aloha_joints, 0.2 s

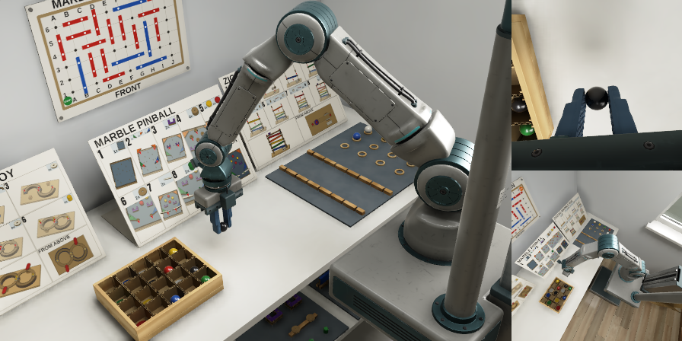R joints -21 44 7 105 -8 31 32, 509 225 847, -1 1 -100, 1 -100 -1, 23. Torso joints 552. Base. Camera -375 842 1741, 63 -53 -57, -67 -74 -6
[-0.371, 0.766, 0.115, 1.839, -0.136, 0.545, 0.565, 0.21, 0.552, 0.000, 0.000, 0.000]

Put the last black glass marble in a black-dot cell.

[-0.462, 0.815, 0.120, 1.727, -0.135, 0.604, 0.650, 0.00, 0.553, 0.000, 0.000, 0.000]
